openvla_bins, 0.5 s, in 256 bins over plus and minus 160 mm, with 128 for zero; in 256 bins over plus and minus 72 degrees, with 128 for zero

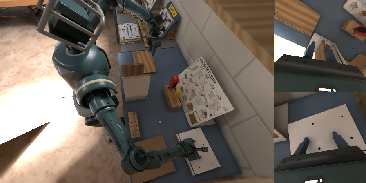R 369 360 793, 65 31 70, 16 84 -53, 80. L 99 -275 884, -2 53 85, 43 77 -47, 34. Base. Camera 1712, 1 -53 -85

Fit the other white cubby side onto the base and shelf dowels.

74 117 134 128 125 123 185 128 128 128 128 128 128 78 128 128 128
